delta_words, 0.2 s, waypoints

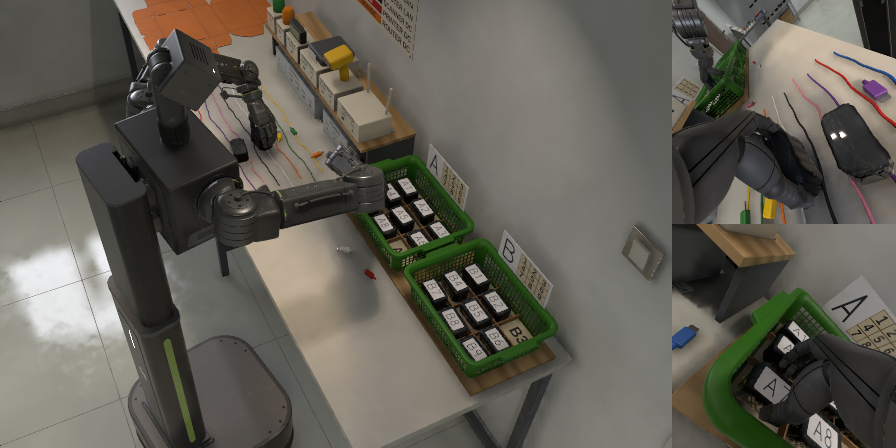R 114 1498 1514, 0 100 -1, 89 1 45, 51, tips 13 7 105, 18 69 106, 3 70 106, -11 70 102, -23 70 92. L -218 1519 1791, 0 100 0, -56 0 83, 74, tips 13 3 105, 18 -83 105, 3 -83 105, -11 -82 102, -23 -79 90. Base. Camera 2370, 1 73 68, 100 -1 0

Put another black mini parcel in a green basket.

R up 41 near 1 tipaway 2 ccw 1 tipleft 1 open 1t499500500i500501500m500500500r500501500l500502500 L right 16 up 55 near 15 tipnear 4 ccw 3 tipright 1 close 15t500481501i500509502m500506500r500504500l500500500 B500500500
